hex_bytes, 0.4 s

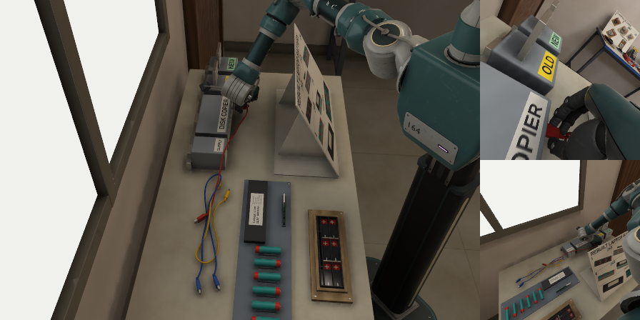R 11 965 1199, 3 98 18, 21 -18 96, 9, tips 15 35 124, 24 61 125, 6 58 124, -10 43 56, -22 42 50. Base. Camera 1012, 0 71 70, 100 -1 0

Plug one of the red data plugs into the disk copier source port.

8497DE7F77E47E488FFFF800800800800800800800800800800800800800800800800800800
